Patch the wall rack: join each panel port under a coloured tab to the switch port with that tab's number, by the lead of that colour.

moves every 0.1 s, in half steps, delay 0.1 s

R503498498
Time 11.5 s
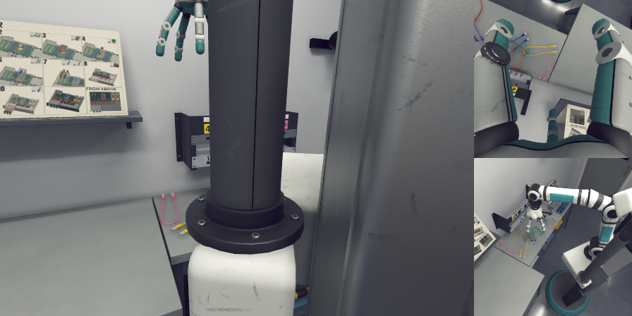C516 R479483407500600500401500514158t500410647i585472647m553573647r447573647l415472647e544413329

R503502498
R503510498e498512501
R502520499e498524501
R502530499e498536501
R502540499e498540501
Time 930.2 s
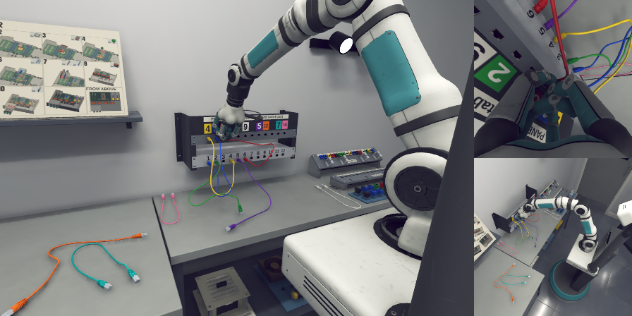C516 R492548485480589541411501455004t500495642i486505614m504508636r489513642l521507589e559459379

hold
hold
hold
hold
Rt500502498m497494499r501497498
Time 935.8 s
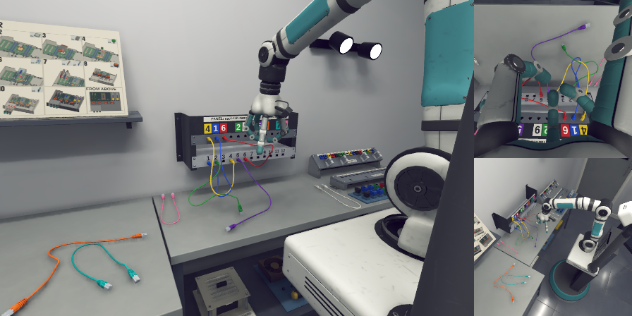C516 R523543442494599515415487551022t500481633i609465632m511515633r489515632l387463629e578449350

R516508484496556515500
R516508484497556514500i501500499
R516508484500556514500
R514508485501556516500
R514508485501556516500
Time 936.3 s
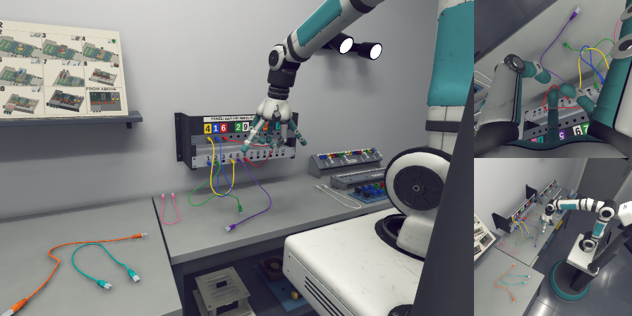C516 R527545438488598517455480587022t500481633i612463629m511515633r489515632l387463629e582448345

R513508484503556515500
R511504488504540509500
R506500494502518503500
hold
R503500501
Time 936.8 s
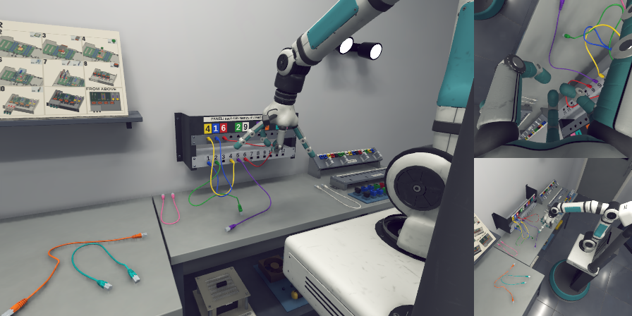C516 R529547435486596524494475597022t500481633i613464629m511515633r489515632l387464629e585448339

Ri499500500l497499496
Ri493502506l502500501
Ri484505512l512504510
Ri484505511
Rl518506512
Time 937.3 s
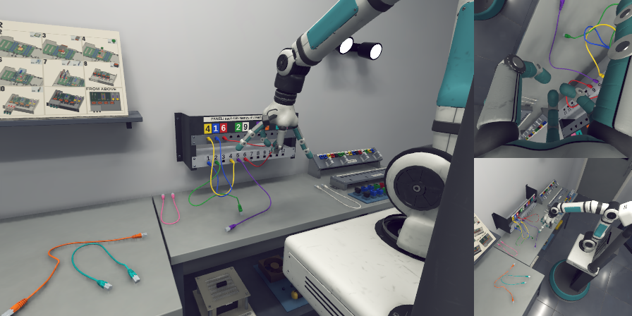C516 R529547435486596524494475597022t500481633i603466637m511515633r489515632l395466636e585448339

Rl519506511
Rl519506510
Rl520506508
Rl520507506
Rl521507505
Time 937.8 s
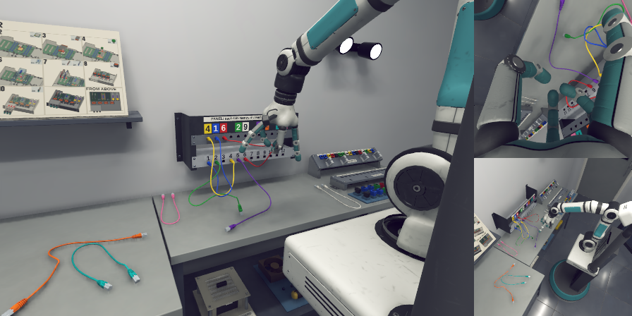C516 R529547435486596524494475597022t500481633i595469641m511515633r489515632l425475653e585448339

Rl521507504
Rl521507502
Rl521507500
Ri498501502l521507499
Ri488504505l521507497
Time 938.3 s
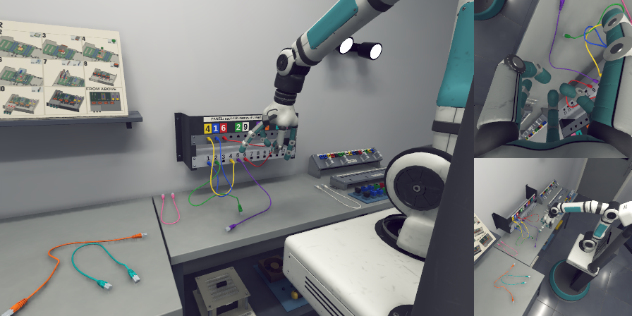C516 R529547435486596524494475597022t500481633i595469641m511515633r489515632l457486657e585448339

Ri480506508l521507496
Ri480506507l521506494
Ri480507505l520506493
Ri480507504l519506491
Ri480507502l519506490
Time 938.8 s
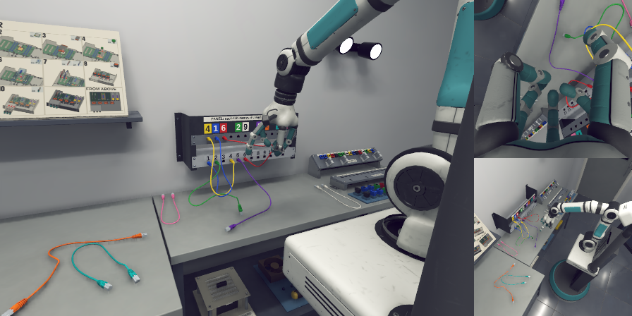C516 R529547435486596524494475597021t500481633i571477650m511515633r489515632l487496650e585448339

Ri480507501l518506489
Ri480507499l517506488
Ri480506498l513504489
Ri480506497l508503491
Ri481506495l506502493
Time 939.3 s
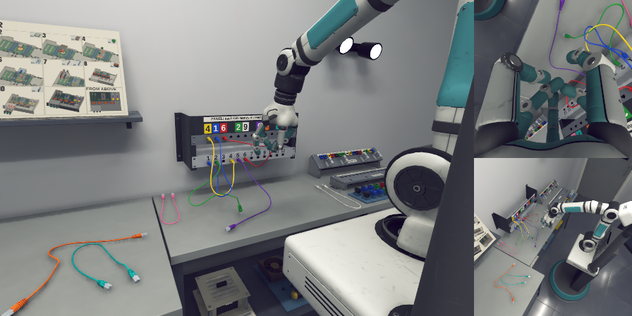C516 R529547435486596524494475597022t500481633i544486651m511516633r489515632l509503636e585448339

Ri481506494l504502493
Ri482506493l504502493
R497520509496504508500i483506491l503502493
R490550521488512518500i483505490l503502493
R489568529485518525500i484505489l502502493
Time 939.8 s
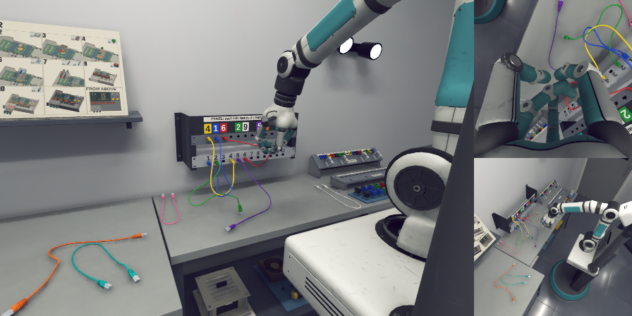C516 R528550436483596522497477597022t500481633i513496641m511516633r489515632l517505624e585448340

R487572531485518525500i485505488l502501493
R487572528486516526500i486505487l502501493
R486572526487514528500i487505486l502500493
R487570528490514528500i488504486l501500493
R487570528492514527500i488504486l501499494
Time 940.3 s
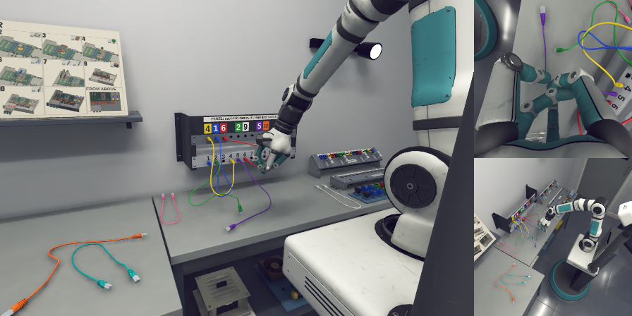C516 R523570443463592512515493599022t500481633i498501629m511516633r489515632l521508611e577450358

R490564528495512525500i488504485l500499494
R491558530499508523500i489504485l499499495
R494550531502504521500i489504485l498499495
R495546532503500519500i490504485l498499496
R496542534505500518500l498498496
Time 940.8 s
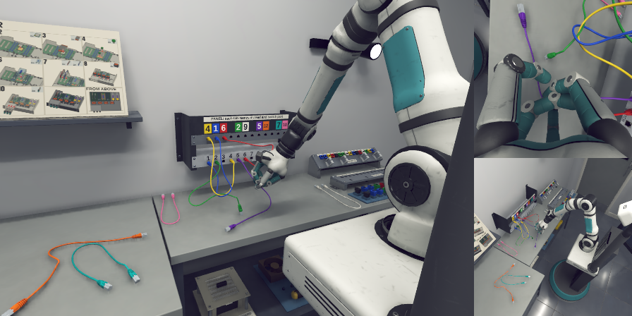C516 R520586452446583513523500597022t500481633i489503619m511516633r489516632l522508596e573456378

R498540533505500518500
R500528522503500512500
R501510509502500506500i495502491
Rl499499503
hold
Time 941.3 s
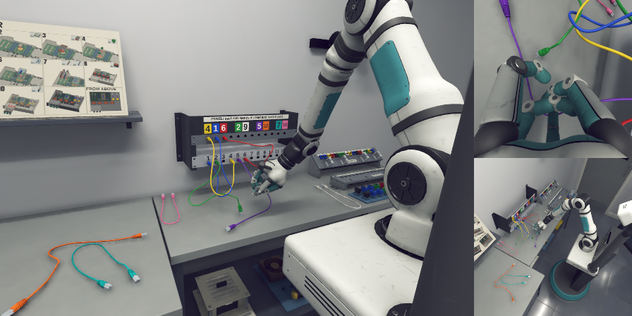C516 R519593458438577514523500597022t500481633i486504615m511516633r489516632l521507590e572463390

R502498499
hold
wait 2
R492508491503510505500
R483518482508522509500
R479524476510526510500
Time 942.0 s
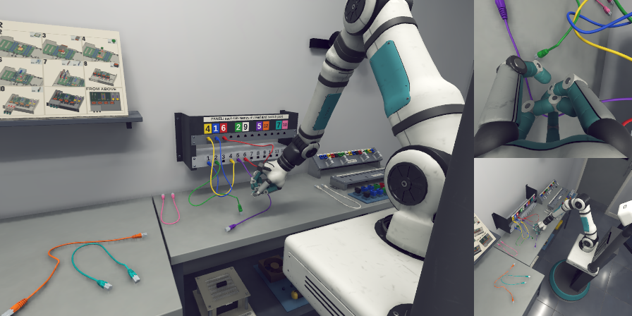C516 R517595457436575519528499596022t500481633i486504615m511516633r489516632l521507590e572463390

R480522477510526510500
R479522480510526510500
R480522482511526512500
R481524479511526512500
R483522482510526510500
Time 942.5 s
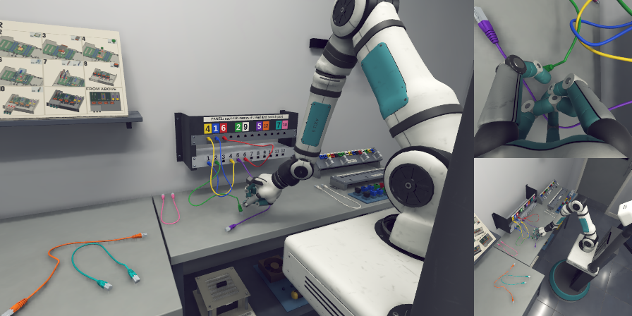C516 R511601452437566540550495587022t500481633i486504615m511516633r489516632l521507590e566465391

R484518494506518506500
R487514506
R489512512
R490510510
R493508507
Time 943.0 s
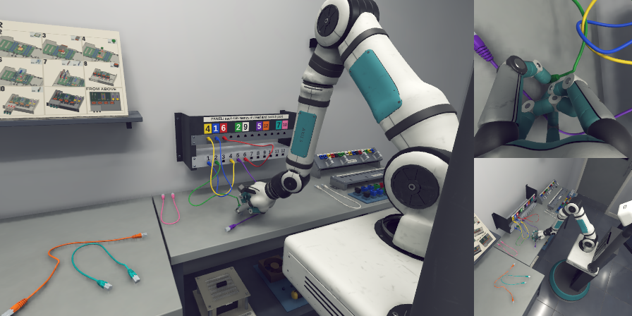C516 R507606452439563549559494581022t500481633i486504615m511516633r489516632l521507590e559469394

R493506507
R494506506
R495506503
hold
hold
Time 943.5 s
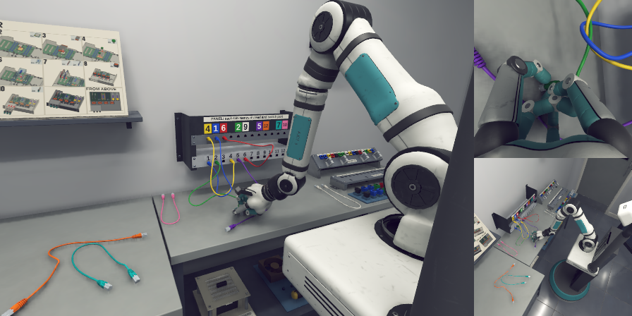C516 R505608454439562549559494581022t500481633i486504615m511516633r489516632l521507590e557471396

hold
R503498501t500508506m496495501r504495501
Rt500510504
Rt500511502m496495501r504495501
Rt500514496m496494500r503494500
Rt500515494m497494500r502493500
Rt500517491m497494500r501492500
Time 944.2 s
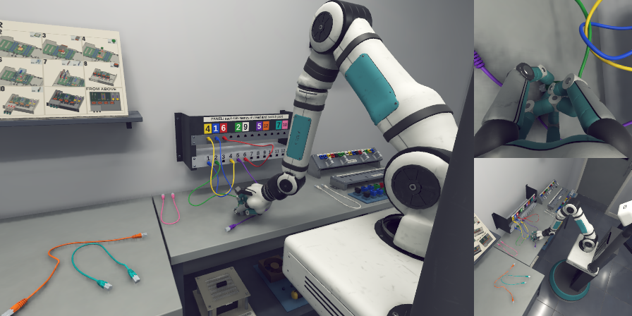C516 R505608454439562549559494581011t500490639i486504615m508512635r491514636l521507590e557471396

R502500499t500519488m498492499r500491500
Rt500519486m498491497r500489497
Rt500519485m497489495r500487495
hold
hold
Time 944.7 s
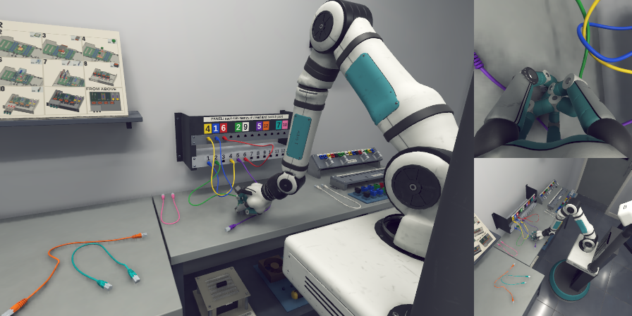C516 R505607454439562549559494581011t500497638i486504615m508515641r490518642l521507590e557471396

hold
hold
hold
hold
hold
R505498497
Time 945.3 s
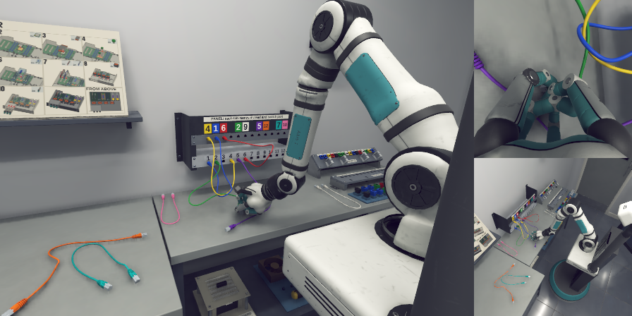C516 R505607454439562549559494581011t500497638i486504615m507516641r490518642l521507590e557471396

R508492494
R510486493
R510478493497496499500
R517466489493490493500
R524454486487484485500
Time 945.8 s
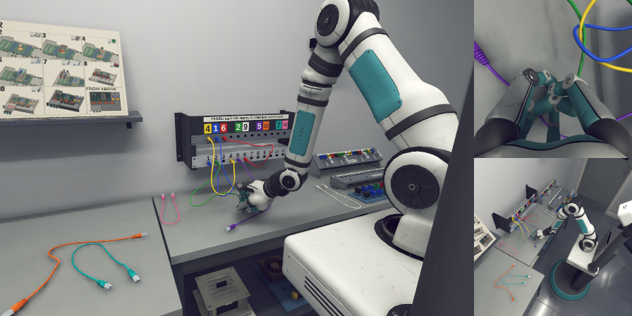C516 R506604453439564547557495582010t500497639i486504615m507515640r490518642l521507590e559469394

R524452486488480482500
R520458491492480481500
R517466493494482480500
R515468490494482480500
R515466490497480481500
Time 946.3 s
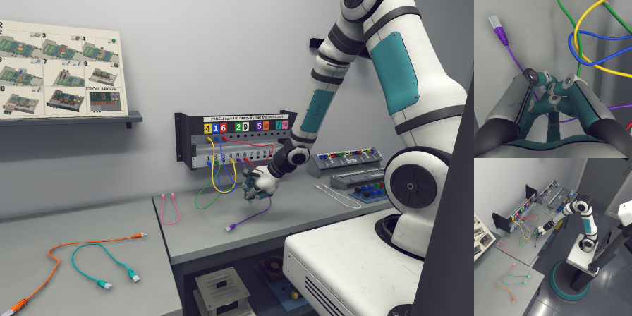C516 R512594450444577531542493591010t500497639i486504615m507515641r490518642l521507590e567459382

R515466490501476477500
R512468489506474474500
R512468489508472473500
R511464488511468471500
R514462488515464468500
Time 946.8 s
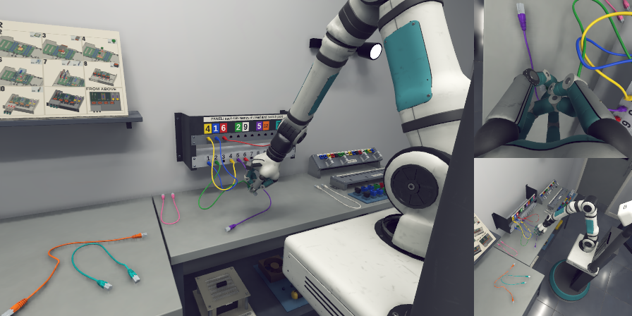C516 R515585447457587523517483597010t500497639i486504615m506515640r489517642l521507590e570454373

R513460487513460469500
R514458485508458468500
R515458487504456463500
R517454489506452462500
R513450491508446466500
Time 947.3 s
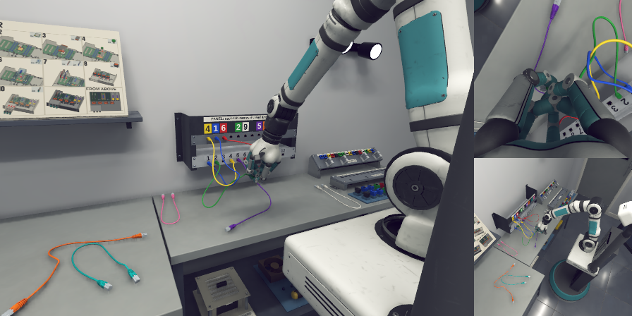C516 R518575444476595519473475593010t500497639i486504615m506515640r489517642l521507590e572451363

R511450495511442471500
R508452497511440478500
R507450503512440482500
R504450507513438487500
R503452508511436488500
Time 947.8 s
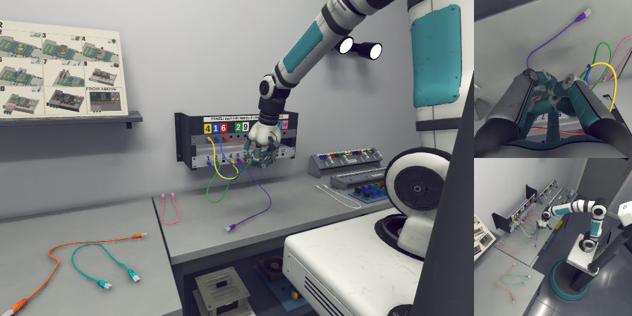C516 R521562444488597521424478562010t500497639i486504615m506515640r488517642l521507590e574450357

R504452509509438489500
R504452509511438488500
R503452508511438488500
R501452509512438485500
R501454516512438485500
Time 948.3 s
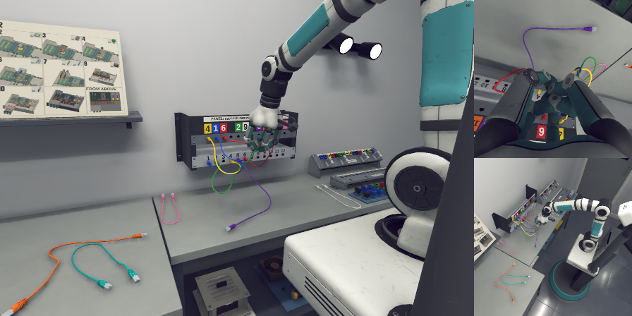C516 R521549446486596523402484507010t500497639i486504615m506515640r488517642l521507590e577449352

R498458533511440488500
R494466548509446489500
R489478558507456488500
R486486565508466490500
R487490567507470493500
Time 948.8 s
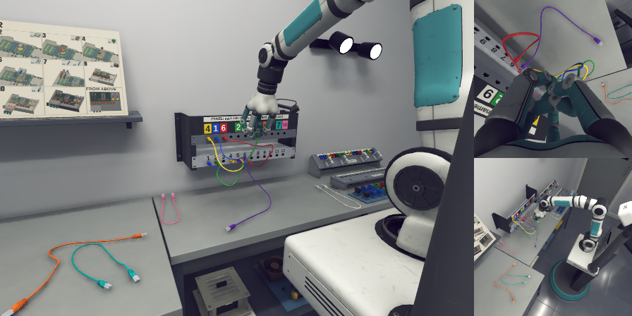C516 R519541456486596524408496462010t500497639i486504615m506515640r488517642l521507590e575450356

R489492558506474494500
R495494532505486497500
hold
hold
R503498498500500500500
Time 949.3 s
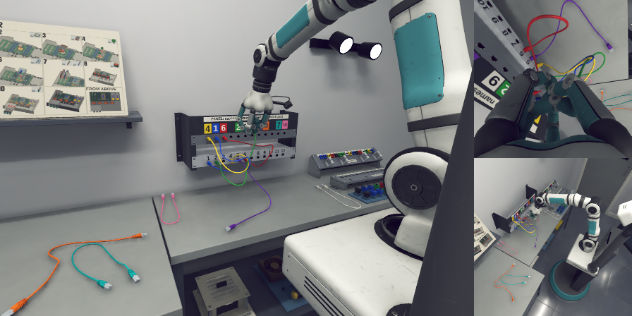C516 R516539467486596526416502446010t500497639i486504615m506515640r488517642l521507590e571452365

hold
hold
R503498498
hold
hold
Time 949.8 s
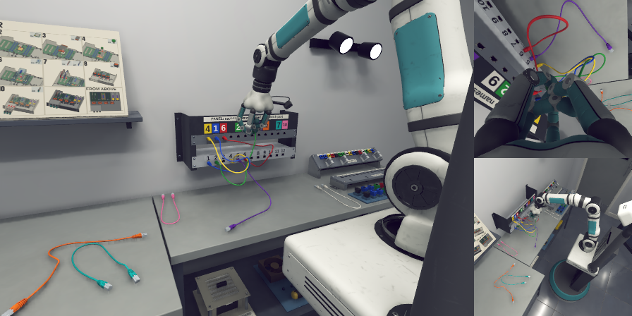C516 R516540467486596526416502446010t500497639i486504615m506515640r488517642l521507590e571452365

hold
hold
hold
hold
hold
hold
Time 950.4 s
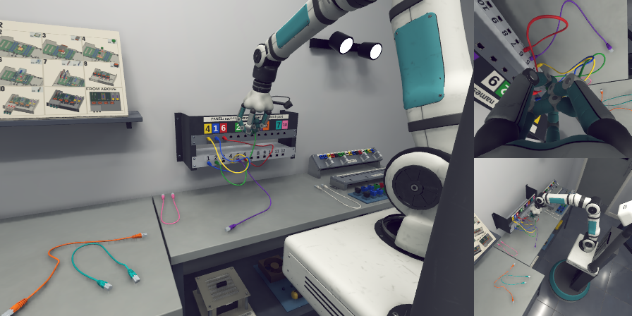C516 R516540467486596526416502446010t500497639i486504615m506515640r488517642l521507590e571452365

hold
hold
hold
hold
hold
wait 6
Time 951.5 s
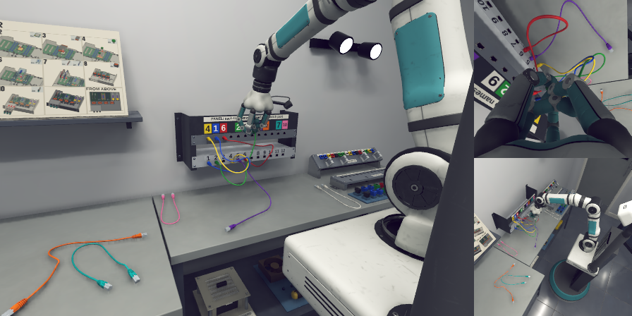C516 R516540467486596526416502446010t500497639i486504615m506515640r488517642l521507590e571452365

hold
hold
R501500502503498501500
R499506520513494501500
R497514538524488500500
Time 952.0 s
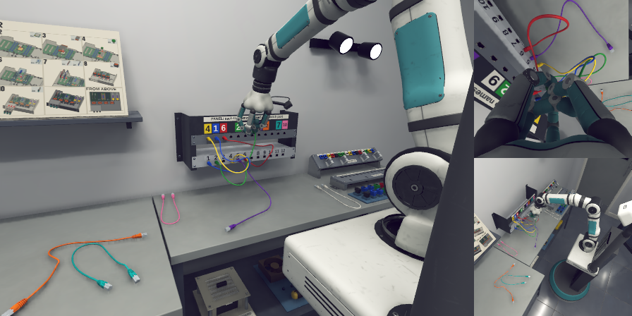C516 R515540468486595527416503446010t500497639i486504615m506515640r488517642l521507590e571452365

R495518547532486500500
R493518546533488502500
R493518543528490503500
R494518538520494501500
R492518532511496502500
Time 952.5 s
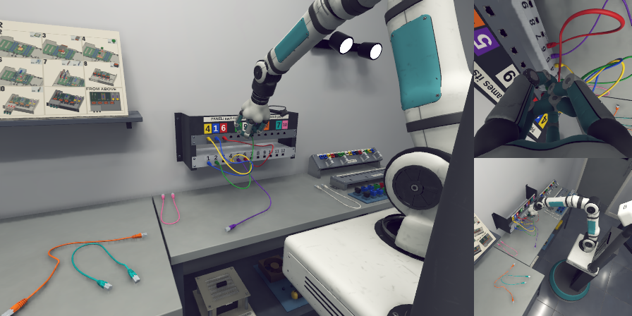C516 R513545481481585548422517440010t500497639i486504615m506515640r488517642l521507590e570453367

R491516526
R495512518
R497508514
R498506511
R498506508
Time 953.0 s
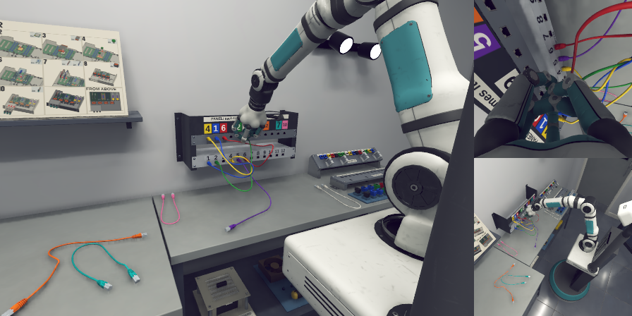C516 R511549487480584551423518439010t500497639i486504615m506515640r488517642l521507590e567455372

hold
hold
hold
hold
hold
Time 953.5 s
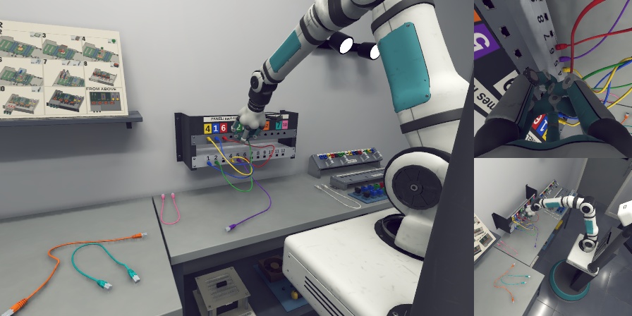C516 R510550488480584551423518439010t500497639i486504615m505515640r488517642l521507590e567455374

hold
hold
hold
hold
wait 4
R501498502503500501500
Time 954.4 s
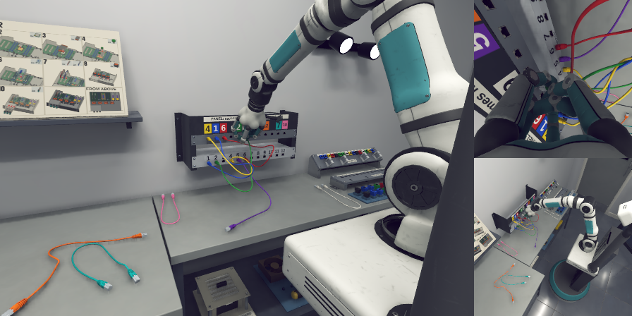C516 R510550488480584551423518439010t500497639i486504615m505515640r488517642l521507590e567455374

R499500506507502503500
R499500506507502503500
R499500506505500504500
R499498506505500504500
R500500507505500504500
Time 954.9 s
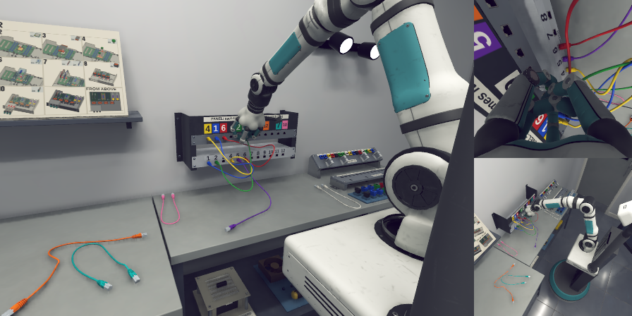C516 R509550489479582554422519441010t500497639i486504615m505514640r488517642l521507590e566455374

R501498504504500502500
R501498504
R501498504
hold
R504500502
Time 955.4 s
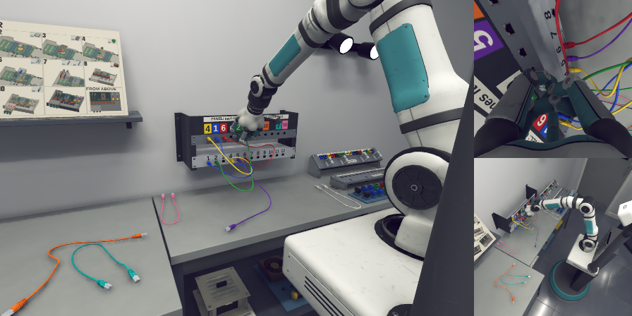C516 R509550491477580556421519441010t500497639i486504615m505514640r488516642l521507590e566456375

R506500501
R506500501
R506500501
R507500500
R507500500
